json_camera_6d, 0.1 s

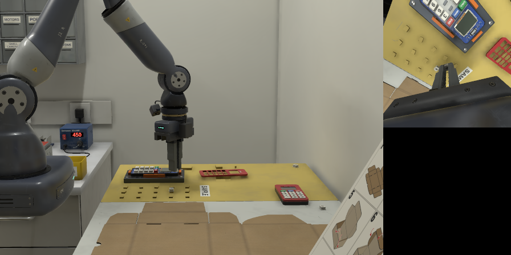R -43 98 1403, 1 99 16, 55 -14 82, 9. Base. Camera 393, -1 -99 -17
{"arm": {"position": [-0.043, 0.098, 1.403], "rotation": [-0.832, -0.086, 0.548, 0.555, -0.140, 0.820], "gripper": 0.009}, "base": [0.000, 0.000, 0.000]}

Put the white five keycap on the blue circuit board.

{"arm": {"position": [-0.076, 0.092, 1.442], "rotation": [-0.529, -0.139, 0.837, 0.849, -0.093, 0.520], "gripper": 0.007}, "base": [0.000, 0.000, 0.000]}
